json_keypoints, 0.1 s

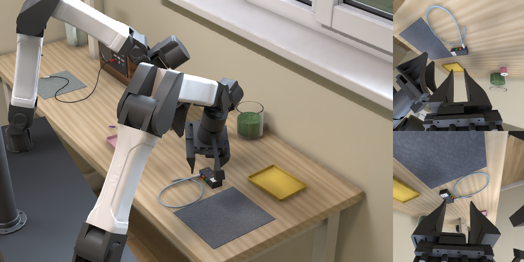R 436 -21 97, 5 45 -89, -93 34 12, 54. L 427 104 145, 44 -35 -82, 25 93 -27, 24. Camera -184 -1215 1008, 39 77 -51, 89 -45 -1
{"right": {"points": [430.6, -74.8, 204.6, 470.7, -33.8, 92.9, 401.8, -8.4, 102.0]}, "left": {"points": [374.5, 146.8, 243.9, 432.9, 124.9, 139.0, 421.9, 83.6, 150.9]}}

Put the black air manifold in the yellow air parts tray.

{"right": {"points": [468.2, -64.9, 184.3, 505.8, -7.5, 79.1, 432.6, 2.4, 84.4]}, "left": {"points": [363.6, 139.2, 251.8, 423.2, 124.2, 146.4, 420.3, 81.9, 160.2]}}
